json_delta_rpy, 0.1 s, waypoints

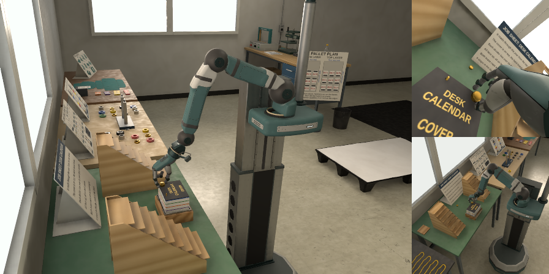R 30 -550 962, 0 0 -100, -8 -100 0, 11, tips 3 29 124, 28 64 126, 7 45 70. Base. Camera 1361 -820 1750, -87 31 -38, 33 94 2

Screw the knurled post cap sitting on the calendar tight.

{"arm": {"position": {"x": 0.1, "y": -0.1, "z": 0.9}, "rotation": {"roll": 0.0, "pitch": 0.1, "yaw": -0.1}, "grip": 0.00, "thumb": {"thumb_x": 1.0, "thumb_y": 10.0, "thumb_z": 0.0}, "index": {"index_x": 0.0, "index_y": -9.0, "index_z": -1.0}, "middle": {"middle_x": 0.0, "middle_y": -0.1, "middle_z": -0.8}}}
